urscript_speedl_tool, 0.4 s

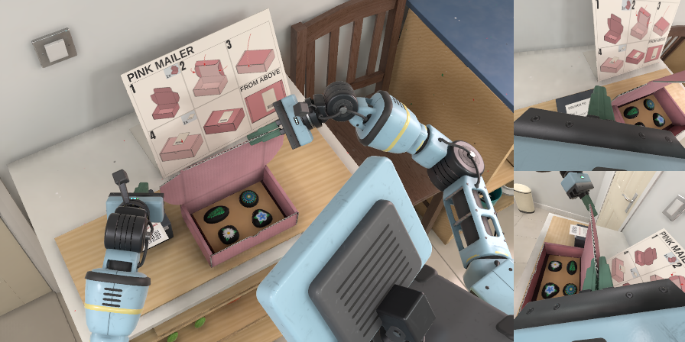R 23 1111 785, -89 41 -20, -41 -54 73, 2. L -218 1153 676, 0 58 81, 100 0 1, 0. Base. Camera 1355, 2 85 53, 100 -3 0

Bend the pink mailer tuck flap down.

speedl(in_tool([-0.005, -0.020, 0.001, -0.35, 0.00, -0.62]), a=5) # right
rq_move(255) # right
speedl(in_tool([0.000, 0.000, 0.000, 0.00, 0.00, 0.00]), a=5) # left
rq_move(255) # left
set_base([0.000, 0.000, 0.000])
